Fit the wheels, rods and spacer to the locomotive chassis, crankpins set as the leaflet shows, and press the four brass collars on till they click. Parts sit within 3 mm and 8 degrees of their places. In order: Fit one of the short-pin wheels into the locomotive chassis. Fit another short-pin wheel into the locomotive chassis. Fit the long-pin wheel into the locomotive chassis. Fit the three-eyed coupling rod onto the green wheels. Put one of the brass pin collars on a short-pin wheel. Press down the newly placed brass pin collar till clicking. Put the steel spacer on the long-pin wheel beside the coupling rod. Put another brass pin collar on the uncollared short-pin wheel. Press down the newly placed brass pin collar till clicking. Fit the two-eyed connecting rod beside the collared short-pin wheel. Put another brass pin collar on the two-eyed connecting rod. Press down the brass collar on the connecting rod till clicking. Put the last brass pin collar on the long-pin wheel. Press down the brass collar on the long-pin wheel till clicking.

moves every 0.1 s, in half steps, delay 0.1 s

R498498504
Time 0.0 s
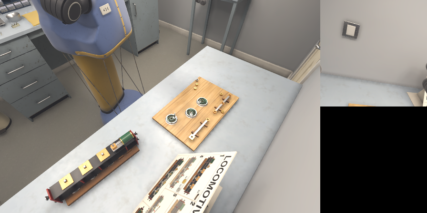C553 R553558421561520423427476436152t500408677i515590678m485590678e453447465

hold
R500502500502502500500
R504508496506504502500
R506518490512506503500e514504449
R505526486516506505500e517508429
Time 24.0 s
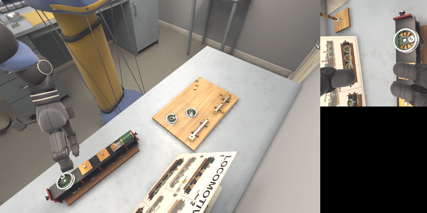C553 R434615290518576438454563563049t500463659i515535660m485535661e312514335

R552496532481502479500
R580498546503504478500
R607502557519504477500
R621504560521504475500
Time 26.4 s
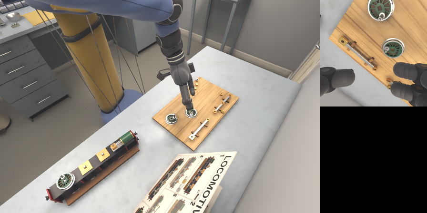C553 R527629355527594480508518598049t500463659i515535660m485535661e422500318

R517558513524502533500
R508548508515500521500
R504530506507500512500
R500512504502500504500
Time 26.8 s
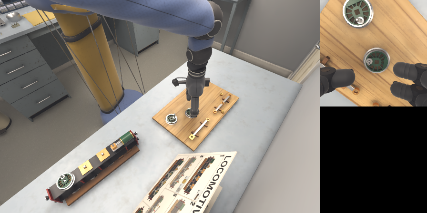C553 R531642358502600499507501600049t500463659i515535660m485535661e439505324

hold
hold
hold
hold
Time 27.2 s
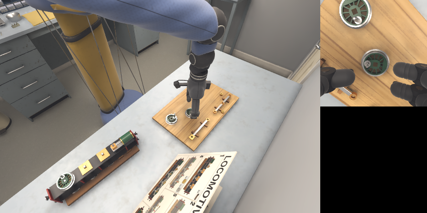C553 R531644358500600500507500600049t500463659i515535660m485535661e441506325

hold
R498496502
R496496502
hold
hold
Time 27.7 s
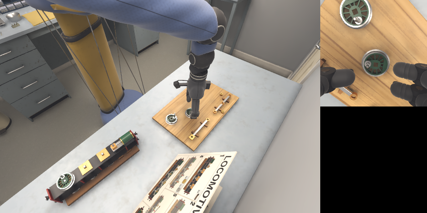C553 R531644358500600500507500600049t500463659i515535660m485535661e441506325

hold
R500512504500498500500
R500528506500496500500e516512507
R498536506e516518507
R498536504500498500500
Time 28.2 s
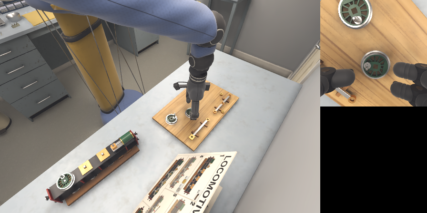C553 R531647358500600500506500600049t500463659i515535660m485535661e442507325

R498534502
R500524502
R498518504
R498512504
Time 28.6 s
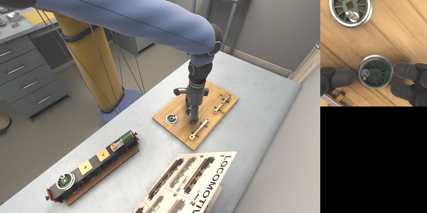C553 R531655359500600500505500600049t500463659i515535660m485535661e444511326

R498504502
hold
hold
Rt500504500i500495500m500496500
